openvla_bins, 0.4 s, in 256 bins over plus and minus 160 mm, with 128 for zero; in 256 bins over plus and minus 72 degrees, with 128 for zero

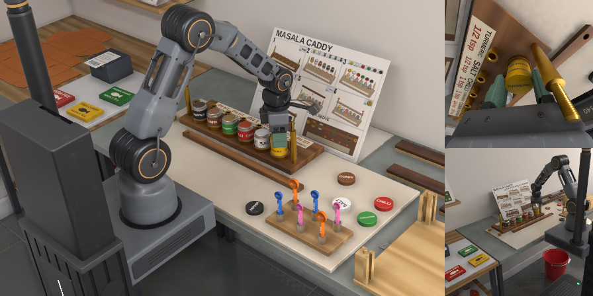R 159 -29 1846, 10 83 55, 0 55 -83, 47. Base. Camera 1096, -9 -83 -55

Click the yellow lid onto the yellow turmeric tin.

129 136 133 128 128 128 100 128 128 128
